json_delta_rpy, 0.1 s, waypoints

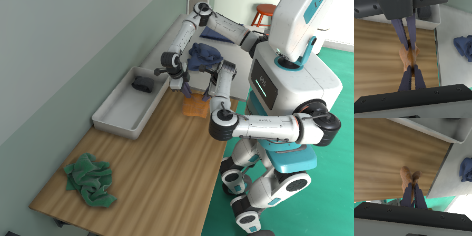R 363 -248 936, -40 -18 -90, -38 -86 34, 9. L 289 -214 935, 13 -41 -90, -38 -86 34, 10. Base. Camera 623 746 1788, -15 -70 -70, -98 18 3

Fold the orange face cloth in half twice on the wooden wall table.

{"right": {"position": {"x": 1.0, "y": 0.5, "z": -0.3}, "rotation": {"roll": 0.0, "pitch": -0.1, "yaw": -0.2}, "grip": 0.04}, "left": {"position": {"x": -0.4, "y": 0.8, "z": 0.1}, "rotation": {"roll": 0.0, "pitch": 0.2, "yaw": -0.4}, "grip": 0.05}}
